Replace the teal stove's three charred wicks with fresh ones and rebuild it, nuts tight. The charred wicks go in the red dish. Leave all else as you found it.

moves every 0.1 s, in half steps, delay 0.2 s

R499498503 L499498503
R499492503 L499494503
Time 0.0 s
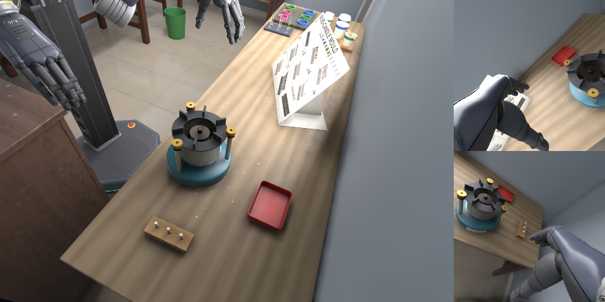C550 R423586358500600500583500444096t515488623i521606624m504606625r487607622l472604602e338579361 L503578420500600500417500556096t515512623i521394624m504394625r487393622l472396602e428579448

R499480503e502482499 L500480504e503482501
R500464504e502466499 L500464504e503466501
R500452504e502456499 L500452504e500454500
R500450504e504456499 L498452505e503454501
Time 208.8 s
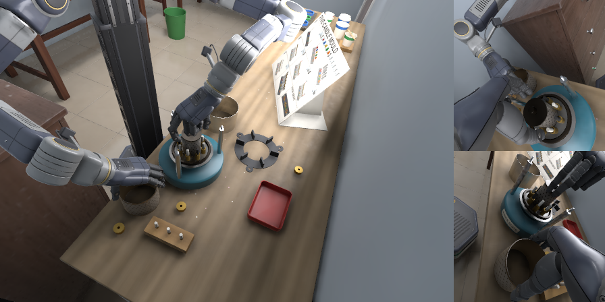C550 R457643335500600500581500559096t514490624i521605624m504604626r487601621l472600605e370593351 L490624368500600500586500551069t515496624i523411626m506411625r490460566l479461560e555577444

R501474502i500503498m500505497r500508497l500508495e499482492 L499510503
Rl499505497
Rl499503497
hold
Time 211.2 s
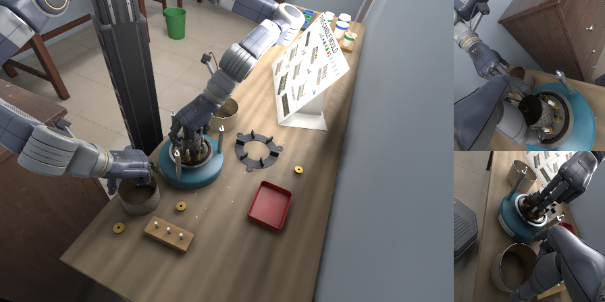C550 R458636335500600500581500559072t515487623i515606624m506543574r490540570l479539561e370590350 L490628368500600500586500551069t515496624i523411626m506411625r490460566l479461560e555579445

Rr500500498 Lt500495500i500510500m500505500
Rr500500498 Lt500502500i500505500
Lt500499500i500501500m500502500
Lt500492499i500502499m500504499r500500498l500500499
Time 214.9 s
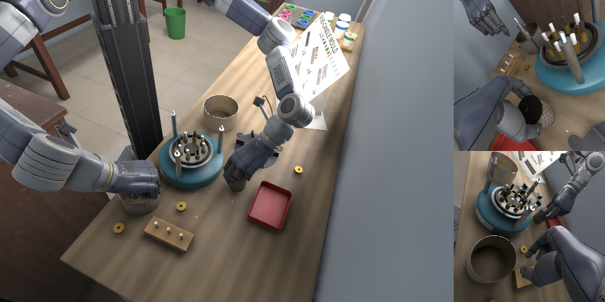C550 R467631322500600501586500550007t515531624i515562625m506544575r490540566l478539559e380585344 L526645350499600500586501551047t515485624i524423625m506423625r490458556l478459551e548587437

R514538480497508499500e527512498
R505538491499504498500 L499498503t500487498r500499500
R502530499
R499518503
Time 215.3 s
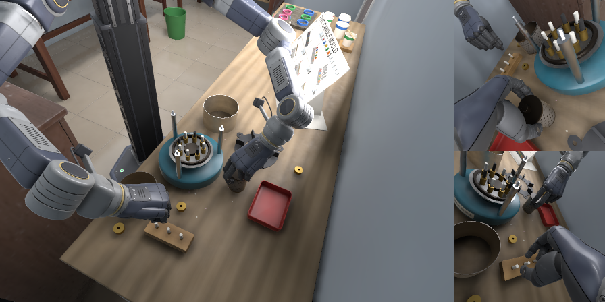C550 R473637313500600500590500544007t515531624i515562625m506544575r490540566l478539559e388585342 L526646350500600500586501551047t515485624i524423625m506423625r490458556l478459551e548587437

hold
R499498503
hold
hold
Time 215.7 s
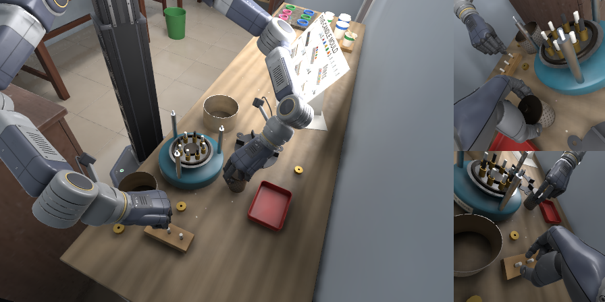C550 R473642312500600500590500543007t515531624i515562625m506544575r490540566l478539559e389587343 L526646350500600500586501551047t515485624i524423625m506423625r490457556l478459551e548587437

R499500503 Lm500507499
R499510503 Lt500494500i500503500m500503500
R499520503 Lt500501500i500499500m500499500
R501526502 Lt500502500i500498500m500498500
R501526502 L501496502t500502500i500497500m500497500
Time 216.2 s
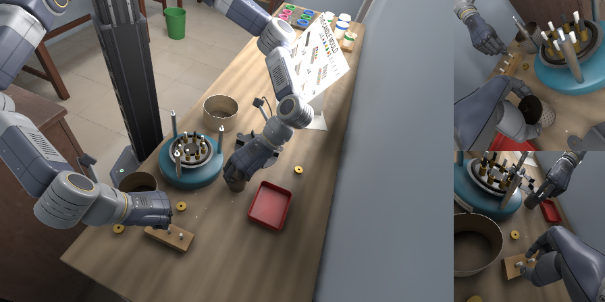C550 R473643312500600500590500543007t515531624i515562625m506544575r490540566l478539559e389588343 L526646350500600500586501551048t515486624i524422626m506422626r490457556l478459551e548587437

R499522503 L501488502t500503500i500496500m500497500
R499518503 L499476503t500508500i500492500m500492500r500501502l500501502
R499510503 L499466503t500508500i500492500m500492500r500503504l500501503
L499462503r500502506l501503504e507476497
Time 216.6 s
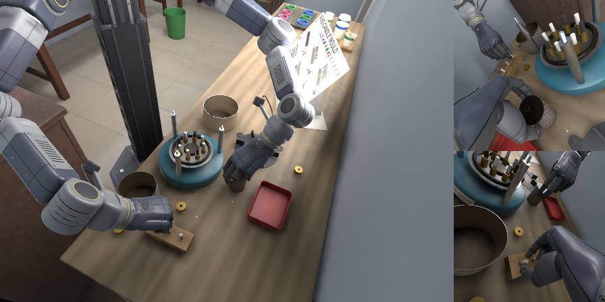C550 R473649312500600500590500544007t515531624i515562625m506544575r490540566l478539559e390591344 L526644350499600500586501551056t515489624i524418626m506418626r490457556l478459551e549586437

L499476503r500500504l501501505
L499492503r500500503
Lr500500502l500499503
L499498503r500500502
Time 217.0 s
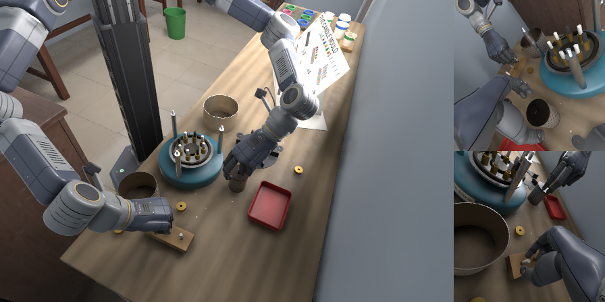C550 R473650312500600500590500544007t515531624i515562625m506544575r490540566l478539559e391591345 L526638350500600500586500551070t515496624i524411626m506411626r490459562l478461556e550582437

Lr500500502
Lt500501500i498497500m499505499
Lt500506500i496491500m499522490
Lt500512500i493487499m499537472l501501501
Lt500514499i493488498m500536460r500500501
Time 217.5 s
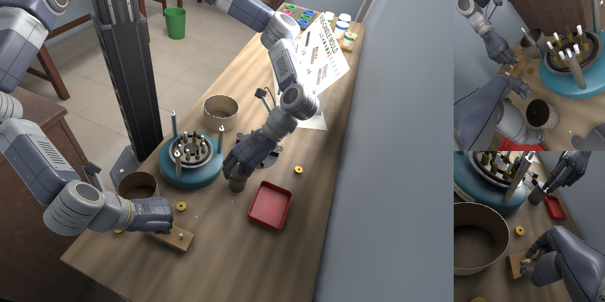C550 R473650312500600500590500544007t515531624i515562625m506544575r490540566l478539559e391591345 L526638350500600500586501551070t515497624i523409626m506415625r490459565l478460559e550583437

Li498493498m500519463
Li497496499m501507483
Lm501501492
Lm500501496
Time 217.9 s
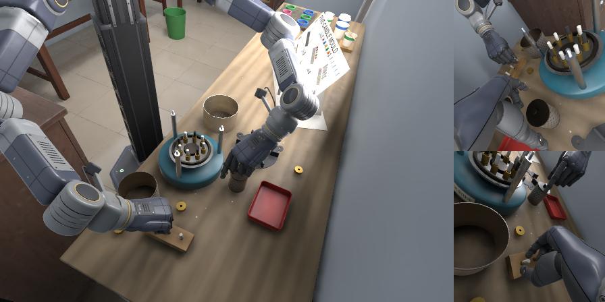C550 R473650312500600500590500544007t515531624i515562625m506544575r490540566l478539559e391591345 L526638350500600500586501551071t515511623i517395624m506455580r490460566l479461560e550583437

hold
hold
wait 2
Rt500504500i500497500
hold
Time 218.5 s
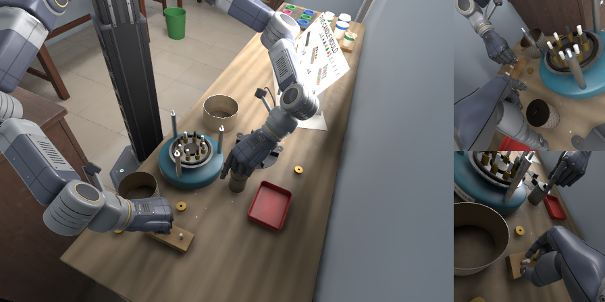C550 R473650312500600500590500544007t515531624i515562625m506544575r490540566l478539559e391591345 L526638350500600500586501551071t515512623i515394624m506457575r490460566l479461560e550583437

Rt500504500i500497500
Rt500504500i500497500
Ri500497500
Rt500504500i500496500
Rt500501500i500499500m500500499
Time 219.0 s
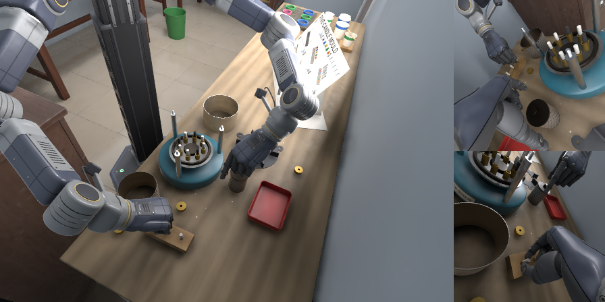C550 R473650312500600500590500544000t515536624i516558625m506544575r490540566l478539559e391591345 L526638350500600500586501551071t515512623i515394624m506457575r490460566l479461560e550583437

Rt501502499i501498499m500500498r500500498l501501499
Rt501505499i501496499m500500497r500500497l501501498
Rm500500497r500500497l500500498
Rt500504499m500500497r500501498l500500498
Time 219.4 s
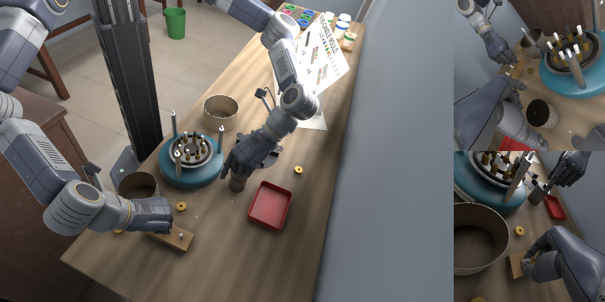C550 R473650312500600500590500544000t515537624i516557625m506544573r490540565l479539559e391591345 L526638350500600500586501551071t515512623i515394624m506457575r490460566l479461560e550583437

Rr500501498
hold
Lt500490501i500511502
Lt500484501i500517502
Lt500486501i500515501
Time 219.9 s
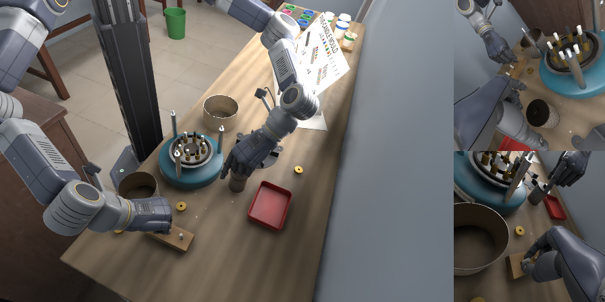C550 R473650312500600500590500544000t515537624i516557626m506544570r490541562l479540556e391591345 L526638350500600500586501551071t515511623i515395624m506457575r490460566l479461560e550583437

Lt500488500i500511500
Lt500487500i500511500
Lt500487500i500511500
Lt500489500i500512500
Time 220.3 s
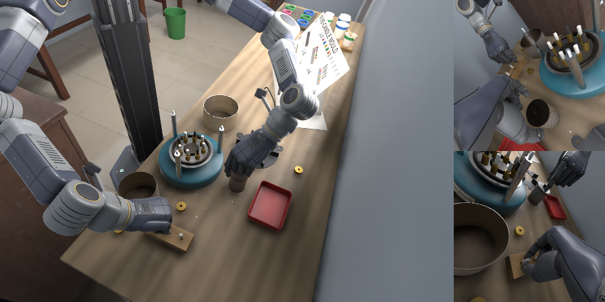C550 R473650312500600500590500544000t515537624i516557626m506544570r490541562l479540556e391591345 L526638350500600500586501551042t515493624i515415626m506457575r490460566l479461560e550583437

Lt500491500i500512500
Lt500491500i500513500
Lt501491500i500506500
Lt501497500
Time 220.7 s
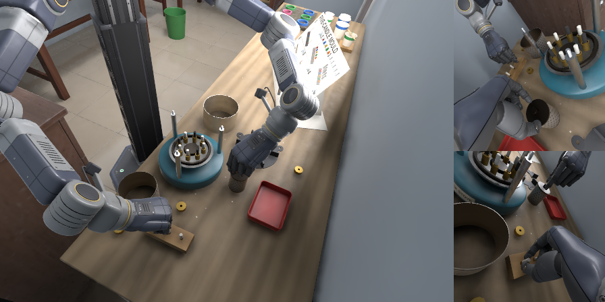C550 R473650312500600500590500544000t515537624i516557626m506544570r490541562l479540556e391591345 L526638350500600500586501551020t515479625i515430626m506457575r490460566l479461560e550583437

Lt501496499i501507498m500500499r500500499l500500499
L499492503t500496500i500503500m500499500r500501500l500499500
L497474503500498500500t500497499i500504499r500501500l500499500
L494452507500494500500t499501500i499499500r500500501l500500501
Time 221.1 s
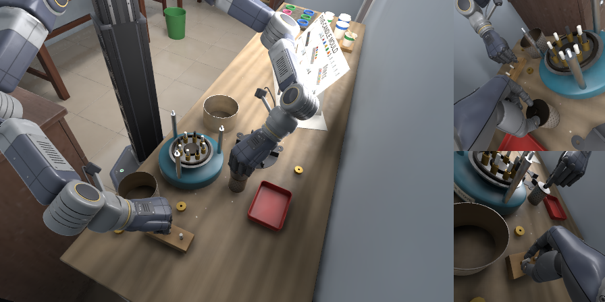C550 R473650312500600500590500544000t515537624i516557626m506544570r490541562l479540556e391591345 L526638350500600500586501551009t516472624i516438625m506457574r490460565l479461559e550583437

L489434511500492500500t500499500i500502500l500501500
L479426519500492500500t500493499i501506499m500500498r500499498l500500499e517468517
L464428529500490500500t500500501i500499500m500501500r500500499l501500500e520466524
L451440541500488500500t499501501r500500501e519474533
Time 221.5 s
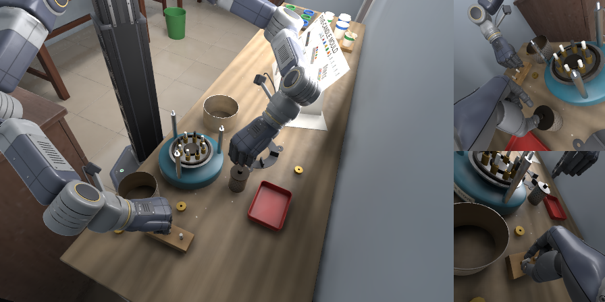C550 R473650312500600500590500544000t515537624i516557626m506544570r490541562l479540556e391591345 L524627351500600500584501555007t515470624i516439625m506456574r490460566l478461560e552579439

L438458550500488500500t500502501m500500501r500500501e517484538
L428476558500486500500e514490535
L425492562502486499500e511496532
Rt502504499m500500499l500500499 L426502559500488500500e508496527
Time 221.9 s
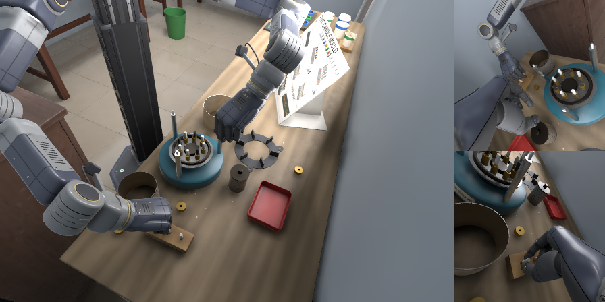C550 R473650312500600500590500544000t515537624i516557626m506544570r490541562l479540556e391591345 L512615360500600499579500562007t515469625i516438625m506456575r490460566l479461560e557573447

L431512555501490502500e506498521
L439520548501490502500e503500514
L454530535500492500500e498512507
L469536525500494500500e498518505
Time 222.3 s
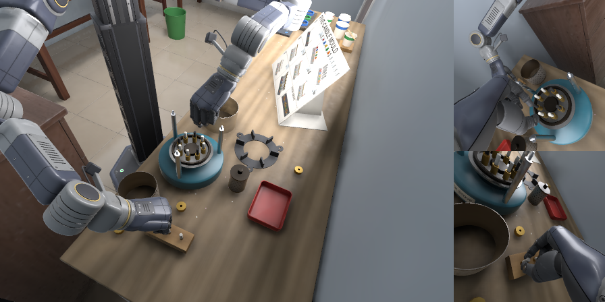C550 R473650313500600500590500544000t515537624i516557626m506544569r490541562l478540556e391592345 L497617372500600500573500569007t515469625i516438625m506456575r490460566l479461560e559572453

L484536515e498518505
L494532507e496518501
L499518503e498510501
hold
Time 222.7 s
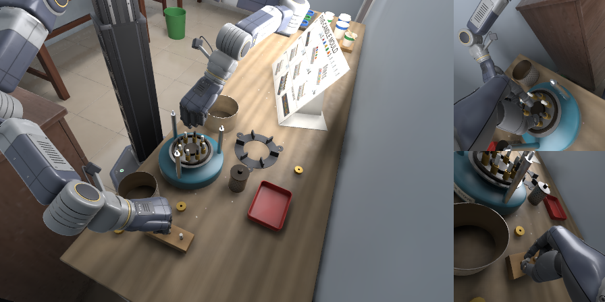C550 R473650313500600500590500544000t516537624i516557626m506544569r490541562l478540555e391591345 L491624377500600500570500571007t515469625i516438625m506456575r490460566l479461560e559575455

hold
L501510502
L501522502
L501526502
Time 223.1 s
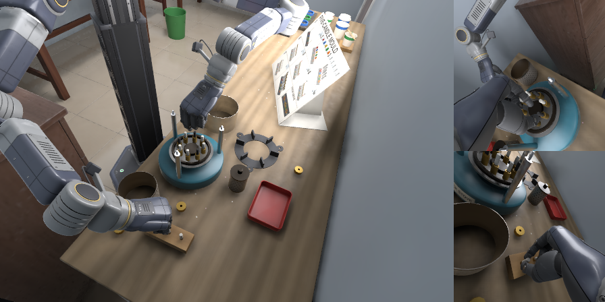C550 R473650312500600500590500544000t516537624i516557626m506544569r490541562l478540555e391591345 L491626377500600500570500571007t515469625i516438625m506456575r490460566l479461560e559576455

L501526502
L499524503
L499518503
L499510503
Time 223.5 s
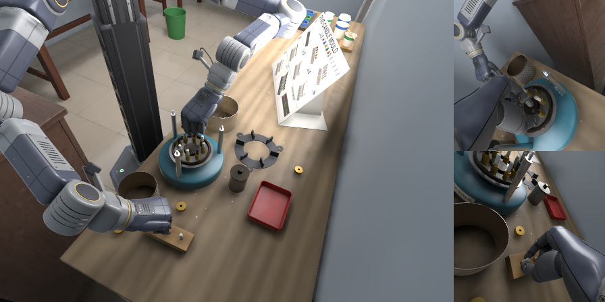C550 R473650312500600500590500544000t516537624i516557626m506544569r490541562l478540555e391591345 L492632377500600500570500571007t515469625i516438625m506456575r490460566l479461560e558579456

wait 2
Rt500503499
Lt500494500i500502501
Lt500493500i500503501
Lt499493499i500505500
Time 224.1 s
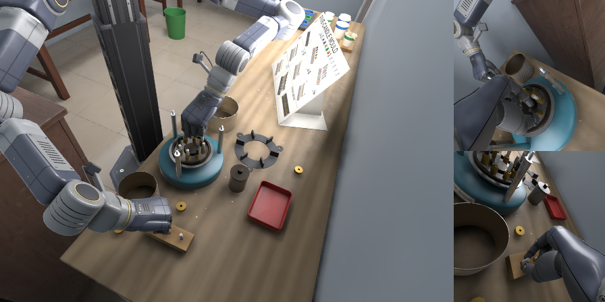C550 R473650312500600500590500544000t516537624i516557626m506544569r490541562l478540555e391591345 L492634377500600500570500571007t515469625i516438625m506456575r490460566l479461560e558581456

Lt500494500i501507500
Lt500495500i501506500
Lt501497499i501504499m500500499
Lt500496498i500504498m500500497r500500498l500500498
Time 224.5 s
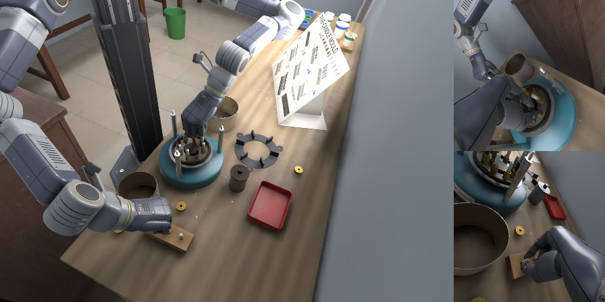C550 R473650312500600500590500544000t515537624i516557626m506544569r490541562l478540555e391591345 L492634377500600500570500571000t515462625i516442626m506456575r490460566l479461560e558581456

Lr500500497
Lt500496498m500500497r500500497l500500497
Lr500499498
hold
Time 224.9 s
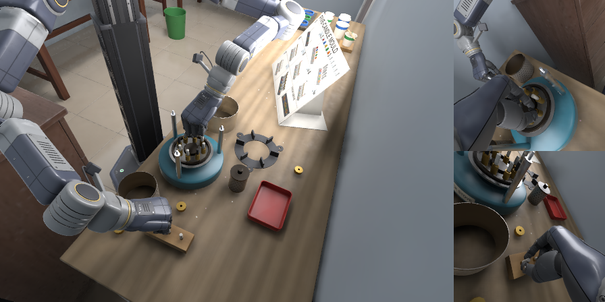C550 R473650312500600500590500544000t515537624i516557626m506544569r490541562l478540555e391591345 L492634377500600500570500571000t515462625i516443626m506456572r490460564l479461558e558580456

R499496503 L498496501
R499482503 L498484501
R501464502e496478491 L499468503
R501442502 L499450503e507472495
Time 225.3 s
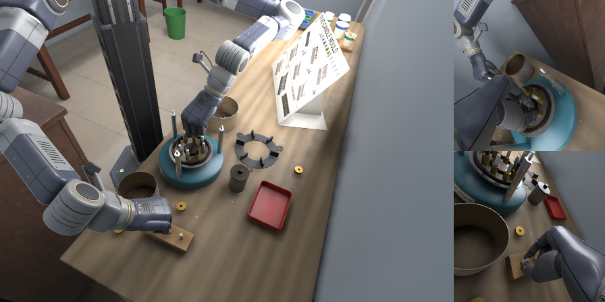C550 R473649313500600500590500544000t515537624i516557626m506544569r490541562l478540555e391591345 L492634377500600500570500571000t515462624i516443626m506456571r490459562l479461556e558580456

R500424504500498500500 L501440502500498500500e506468493
R499408509500492500500 L510444494500496500500e507468495
R503398514500486500500 L523454482500492500500
R508398525500484500500 L543464466500486500500
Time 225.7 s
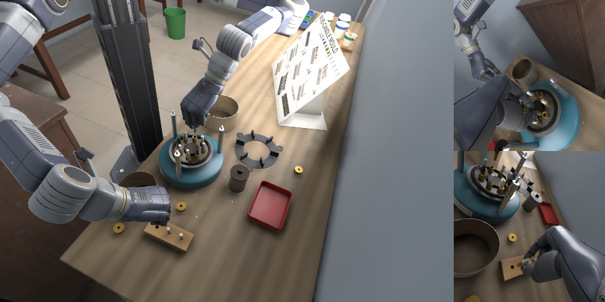C550 R473635313500600500589500545000t515537624i516557626m506544569r490541562l478540555e389585342 L492623377500600500569500572000t515462624i516443626m506456571r490459562l479461556e559575456

R511402539500482500500 L562472454501482502500
R514412552501482502500e513456489 L574480447500480500500e499490492
R519422565501480502500e513460490 L579488443500478500500e497490486
R523440579500480500500e515474494 L580492441500476500500e497492482
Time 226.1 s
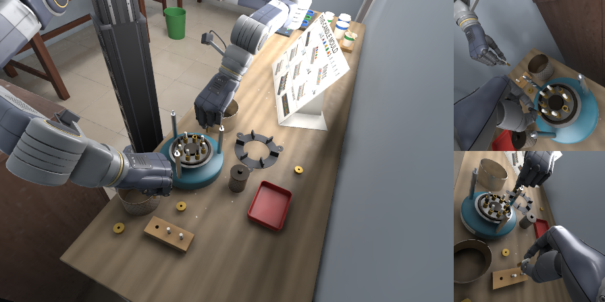C550 R475614319500600499583500556000t515537624i516557626m506544569r490541562l478540555e389576339 L503615368499600500561500579000t515462624i516443626m506456571r490459562l479461556e559571455

R525456591502480499500e517486495 L577496440500474500500e495492476
R525472597502480499500e521496498 L577500440499474498500e494496474
R527488601500480500500e527502498 L578504441497474499500e491500471
R529500602500480500500e532504498 L578512441497474499500t501497499m500500499r500500499l500499499e489502468
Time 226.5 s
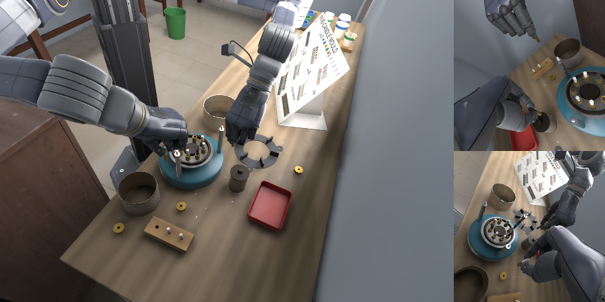C550 R480602337500600500574500568000t515537624i516557626m506544569r490541562l478540555e392570338 L520614355499600501545500589000t515462624i516443626m506456571r490459562l479461556e559569451

R529508602502480499500e536508499 L576522442499474498500e485506463
R526518599502480499500e539514502 L571534446499476498500e483512462
R525530596500482500500e540520504 L565548451499478498500e480520465
R521546582500484500500e537526507 L551566461499478498500e481528467
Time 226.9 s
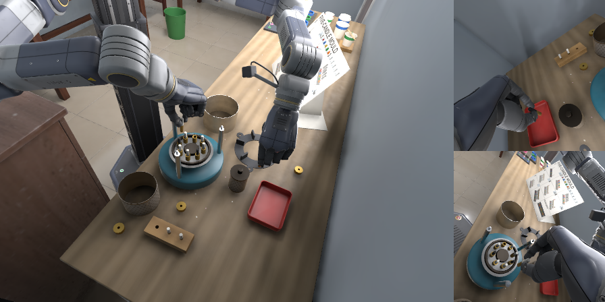C550 R487602359500600500562500578000t515537624i516557626m506544569r490541562l478540555e398570338 L538618341500600500527500596000t515462624i516443626m506456570r490459561l479460555e557569444

R517556564502486499500e529532508 L537578473499480498500e481534473
R510560543502488499500e519532510 L521580483499484498500e482538481
R505558524499490498500 L509578494499488498500e483538489
R500550511 L500568500e484534493
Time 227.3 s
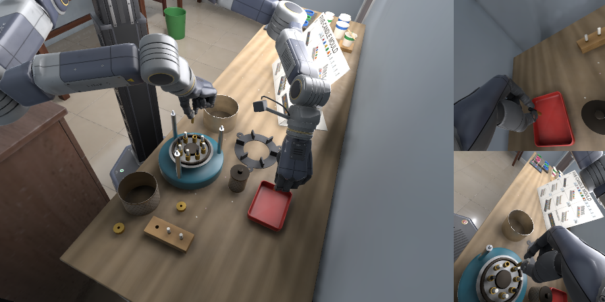C550 R491613375500600500552500585000t515537624i516557626m506544569r490541562l478540555e406575339 L549633333500600501512499599000t515462624i516443626m506456570r490459561l479460555e553574437

R497538503500498500500 L498556501498498501500e486530492
R498520501 L496544501
L496532501
L499514503499500498500
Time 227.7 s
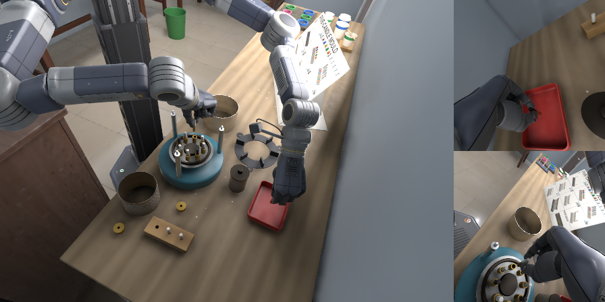C550 R492623377499600500549500587000t515537624i516557626m506544569r490541562l478540555e407581340 L549647333499600500508500600000t515462624i516443626m506456570r490459561l479460555e550582435

L499502503
hold
hold
hold
hold
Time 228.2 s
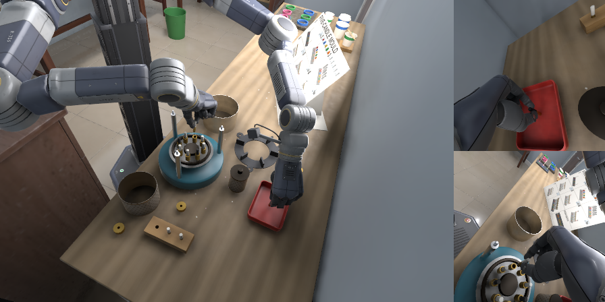C550 R492623377500600500549500587000t515537624i516557626m506544569r490541562l478540555e407581341 L549651333500600500508500600000t515462624i516443626m506456570r490459561l479460555e549584435

L496496501
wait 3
R499508503
R500516504
R500520504
